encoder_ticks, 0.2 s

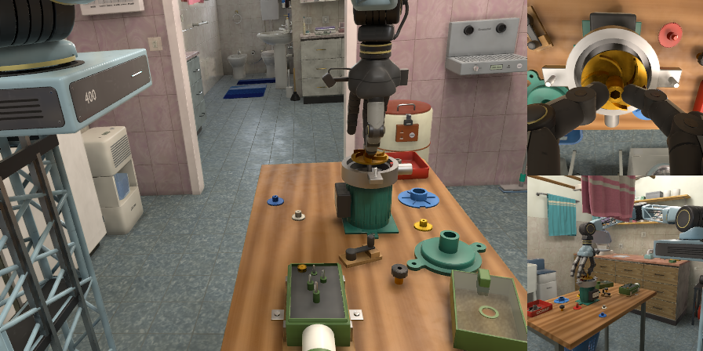R joints 34 77 74 111 -82 69 -13, 642 186 194, -1 4 -100, 4 100 4, 11, tips 0 -18 174, 30 98 175, 0 16 177, -30 94 176. Torso joints 678. Base. Camera 486 -658 488, -9 92 -39, 100 6 -7
2431,2928,2895,3316,1114,2835,1897,11,0,-18,174,30,98,175,0,16,177,-30,94,176,678,0,0,2048

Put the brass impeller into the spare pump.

2433,2927,2890,3324,1102,2827,1902,0,0,18,152,30,98,176,0,-39,136,-30,94,176,678,0,0,2048
